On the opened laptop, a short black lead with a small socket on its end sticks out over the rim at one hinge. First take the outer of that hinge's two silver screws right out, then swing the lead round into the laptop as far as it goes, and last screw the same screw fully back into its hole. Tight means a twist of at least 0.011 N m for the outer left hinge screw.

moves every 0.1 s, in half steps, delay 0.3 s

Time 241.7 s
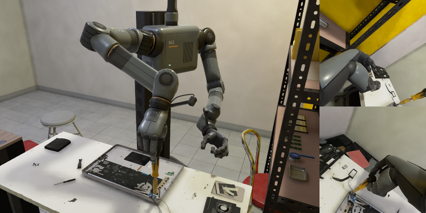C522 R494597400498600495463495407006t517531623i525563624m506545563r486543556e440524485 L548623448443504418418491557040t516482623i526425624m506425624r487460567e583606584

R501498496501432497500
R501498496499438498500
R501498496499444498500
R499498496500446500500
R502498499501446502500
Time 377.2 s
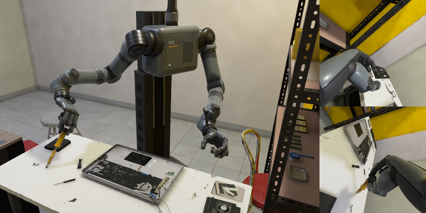C522 R403617472477577441584485448006t516532623i525563624m506545563r486543556e435587588 L548623448443504418418491557040t516482623i526425624m506425624r487460567e583606584

R507536514517500494500
R505538515517500494500
R505538513514500493500
R503536509514500493500
R502532506513500495500
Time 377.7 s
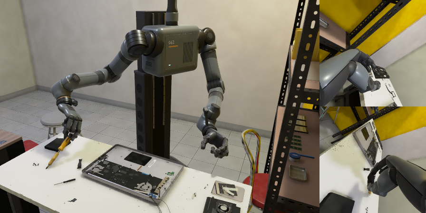C522 R405626477481585452583488446006t516532623i525563624m506545563r486543556e435586589 L548623448443504418418491557040t516482623i526425624m506425624r487460567e583606584

R502526506511500496500
R501518504508500497500t505515495i499485495
R503510501506500498500
hold
R500500500
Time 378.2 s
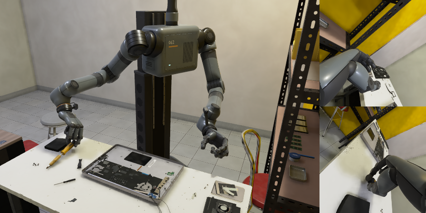C522 R406635480485591462583491445006t516532623i525563624m506545563r486543556e433586587 L548623448443504418418491557040t516482623i526425624m506425624r487460567e583606584

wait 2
R500502500
R500506500
R500508500
R500508500
R500508500
R500508500
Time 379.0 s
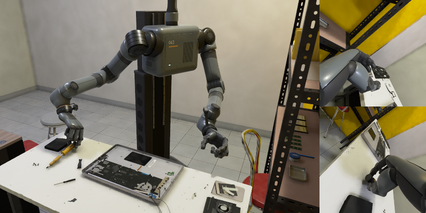C522 R406637480486592463583491445006t517532622i525563624m506545563r486543556e432586586 L548623448443504418418491557040t516482623i526425624m506425624r487460567e583606584

R500510500
R500510500
R500508500
R500500500
hold
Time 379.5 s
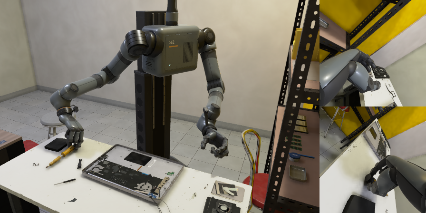C522 R406639480485592463583491445006t517532622i525563624m506545563r486543556e433587586 L548623448443504418418491557040t516482623i526425624m506425624r487460567e583606584

hold
hold
hold
hold
Rt502507498i499492497
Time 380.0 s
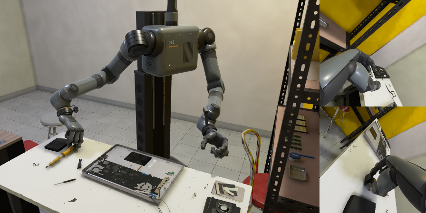C522 R406639480486592463583491445006t517532622i525563624m506545563r486543556e433587586 L548623448443504418418491557040t516482623i526425624m506425624r487460567e583606584

Rt500501500i500499500
Rt500499500i500501500
Rt500499500i500502500
R500500500t500499500i500502500
Rt500498500i500503500
Rt501490500i501510500m500499504r500498504
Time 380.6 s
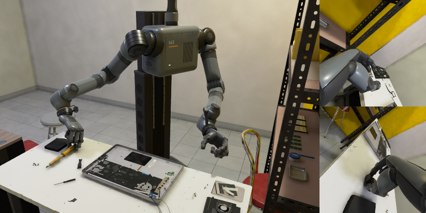C522 R406639480486592463583491445008t516530623i525564625m506545563r486543556e433587586 L548623448443504418418491557040t516482623i526425624m506425624r487460567e583606584

Ri501510500m500500506r500497506
Ri500506500m500500506r500498507
Rt500495501m500500506r500499506
Rt500496501i500499500m500500505
Rt500496501m500500504r500500502
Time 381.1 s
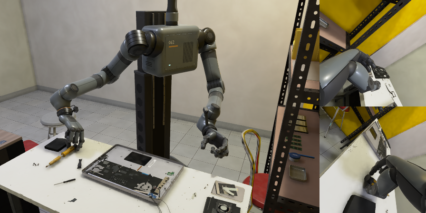C522 R406639480486592464583491445020t517522623i526573625m506544567r487541560e433587586 L548623448443504418418491557040t516482623i526425624m506425624r487460567e583606584

hold
hold
R498498501
R501496502
R501490502t501500500
R501482504t500501500
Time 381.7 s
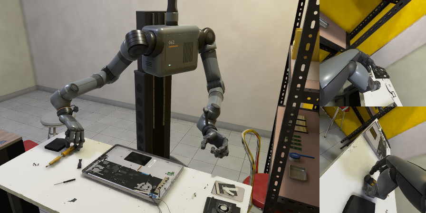C522 R406639480485592464583491445025t516518624i526574625m506544575r487540566e433587586 L548623448443504418418491557040t516482623i526425624m506425624r487460567e583606584

R505472507t500502500
R506462511
R506454517
R508448523
R509448525
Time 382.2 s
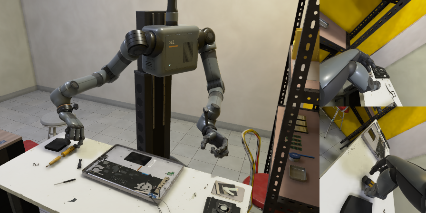C522 R407635481486592464583491445025t517517624i526574624m506544575r487540566e432586588 L548623448443504418418491557040t516482623i526425624m506425624r487460567e583606584

R508452523
R508462516
R504474511
R502486506
hold
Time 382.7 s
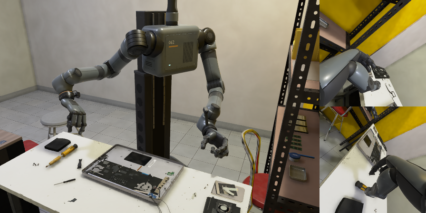C522 R409622486485592463583491445024t517518624i526574624m506544575r487540566e433581594 L548623448443504418418491557040t516482623i526425624m506425624r487460567e583606584

hold
R500500500
hold
hold
hold
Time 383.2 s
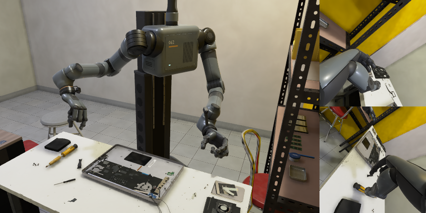C522 R409618488486592463583491445024t517518624i526574624m506544575r487540566e433579596 L548623448443504418418491557040t516482623i526425624m506425624r487460567e583606584

hold
hold
hold
hold
hold
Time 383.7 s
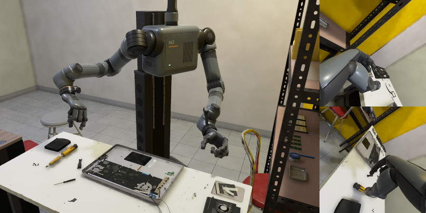C522 R409618488486592463583491445024t517518624i526574624m506544575r487540566e433579596 L548623448443504418418491557040t516482623i526425624m506425624r487460567e583606584

done
